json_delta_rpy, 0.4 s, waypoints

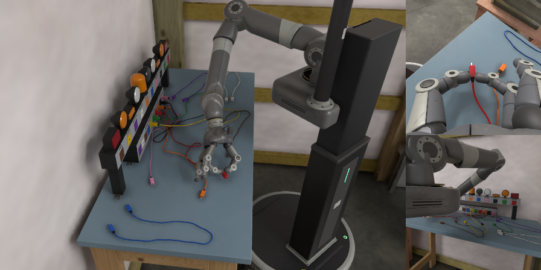R 82 464 888, -68 35 -64, 26 94 23, 7, tips 0 -17 158, 30 94 176, 0 13 159, -30 94 177. Base. Camera -620 1118 1778, 63 -50 -60, -62 -78 0

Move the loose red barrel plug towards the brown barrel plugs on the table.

{"arm": {"position": {"x": -5.0, "y": -19.4, "z": -23.8}, "rotation": {"roll": 1.0, "pitch": -0.7, "yaw": 8.9}, "grip": 0.00, "thumb": {"thumb_x": 0.0, "thumb_y": 9.5, "thumb_z": -5.4}, "index": {"index_x": 0.0, "index_y": 0.0, "index_z": 0.1}, "middle": {"middle_x": 0.0, "middle_y": -12.4, "middle_z": -6.4}, "ring": {"ring_x": 0.0, "ring_y": -0.1, "ring_z": 0.1}}}
